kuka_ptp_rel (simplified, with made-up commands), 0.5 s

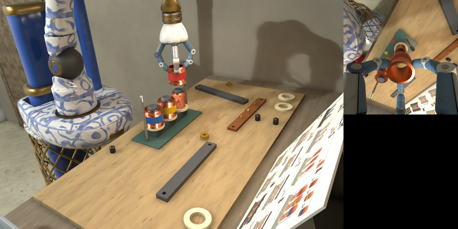R joints -22 5 17 113 -2 62 24, 347 229 191, 1 -1 -100, 96 29 0, 52, tips 0 -34 140, 29 17 137, -29 17 137. Torso joints 531. Base. Camera 993 -407 498, -65 60 -46, 71 70 -9

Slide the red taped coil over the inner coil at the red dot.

PTP_REL {A1 -0.34, A2 1.26, A3 0.29, A4 1.56, A5 -0.11, A6 -2.68, A7 0.43}
GRIP(36.9)
SET_middle({middle_x -0.6, middle_y 0.8, middle_z 1.0})
